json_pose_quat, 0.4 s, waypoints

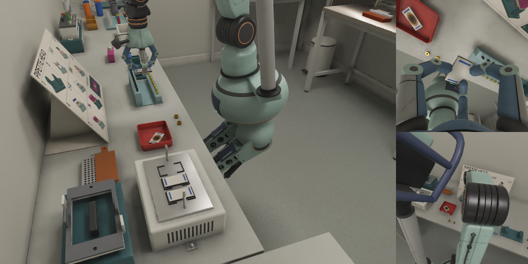R 328 166 168, 1 0 -100, 16 -99 0, 33, tips 0 -28 133, 18 14 131, -18 14 131. Base. Camera 285 1123 587, -12 -80 -59, -99 15 0
{"arm": {"position": [0.328, 0.166, 0.168], "rotation": [0.000, -0.997, -0.079, -0.005], "gripper": 0.033, "thumb": [0.000, -0.028, 0.133], "index": [0.018, 0.014, 0.131], "middle": [-0.018, 0.014, 0.131]}, "base": [0.000, 0.000, 0.000]}

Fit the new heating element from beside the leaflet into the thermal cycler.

{"arm": {"gripper": 0.018, "thumb": [0.000, -0.022, 0.130], "index": [0.016, 0.009, 0.128], "middle": [-0.016, 0.009, 0.128]}, "base": [-0.007, 0.052, 0.000]}
